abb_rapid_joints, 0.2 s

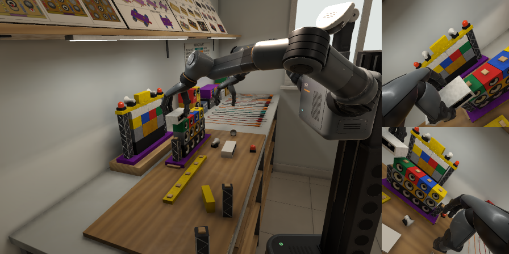R joints 119 95 -101 129 -100 75 -103, 462 -197 220, 1 1 -100, 95 -30 1, 63, tips 17 7 124, 27 86 125, 6 86 125, -16 86 121. L joints 114 57 -102 98 91 -49 49, 667 61 249, 0 0 -100, -94 33 0, 45, tips 17 -14 124, 26 -75 125, 6 -75 125, -15 -75 121. Torso joints 629. Base. Camera 544 947 508, 8 -94 -34, -100 -7 -5
T_ROB_R: MoveAbsJ [118.8,95.1,-100.5,129.4,-99.7,74.6,-102.9], vmax, fine, tool0;
T_ROB_R: g_MoveTo 63.1;
T_ROB_R: Set_thumb [17.1,6.7,123.7];
T_ROB_R: Set_index [27.1,86.2,125.0];
T_ROB_R: Set_middle [5.6,86.2,124.9];
T_ROB_R: Set_ring [-16.1,86.2,121.0];
T_ROB_L: MoveAbsJ [114.3,57.5,-102.4,97.8,90.5,-48.9,48.9], vmax, fine, tool0;
T_ROB_L: g_MoveTo 44.7;
T_ROB_L: Set_thumb [17.0,-14.2,123.8];
T_ROB_L: Set_index [26.1,-75.4,124.6];
T_ROB_L: Set_middle [5.6,-75.4,124.8];
T_ROB_L: Set_ring [-15.1,-75.2,120.8];
Set_torso [628.9];
Set_base [0.0,0.0,0.0];

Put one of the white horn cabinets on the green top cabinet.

T_ROB_R: MoveAbsJ [116.7,103.8,-101.5,135.5,-102.1,73.7,-105.5], vmax, fine, tool0;
T_ROB_R: g_MoveTo 63.7;
T_ROB_R: Set_thumb [17.0,6.8,123.8];
T_ROB_R: Set_index [27.3,86.4,125.0];
T_ROB_R: Set_middle [5.6,86.4,124.9];
T_ROB_R: Set_ring [-16.3,86.4,121.1];
T_ROB_L: MoveAbsJ [115.5,50.8,-99.4,93.8,91.5,-52.1,51.3], vmax, fine, tool0;
T_ROB_L: g_MoveTo 29.7;
T_ROB_L: Set_thumb [18.1,-34.4,120.8];
T_ROB_L: Set_index [25.2,-64.8,122.6];
T_ROB_L: Set_middle [5.6,-68.9,122.6];
T_ROB_L: Set_ring [-15.0,-72.9,120.7];
